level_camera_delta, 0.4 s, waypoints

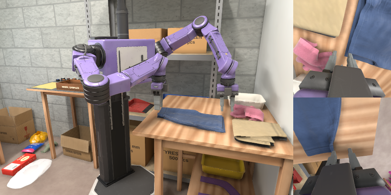R 54 311 930, 0 100 0, -30 0 -96, 38. L 398 334 947, 7 100 -2, -95 7 29, 36. Base. Camera 393, 0 28 96, 100 1 0

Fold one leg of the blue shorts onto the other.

R500500500 L474539502499500498500
